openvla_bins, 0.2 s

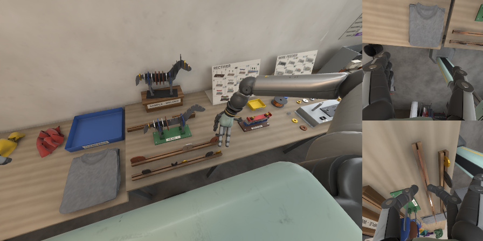R 208 66 722, -25 69 68, 13 72 -68, 18, tips 0 -18 145, 23 101 131, 0 17 146, -23 101 131. L -507 112 281, 0 60 80, 96 -22 16, 126, tips 0 76 145, 23 -74 147, 0 -74 147, -23 -74 147. Base. Head -16 53. Camera 753, 0 -60 -80

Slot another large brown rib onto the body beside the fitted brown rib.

146 135 134 128 116 109 37 128 128 128 128 128 128 128 128 128 128 128 128 128 128 128 128 128 128 255 128 128 128 128 128 128 128 128 128 128 128 128 128 128 128 128 128
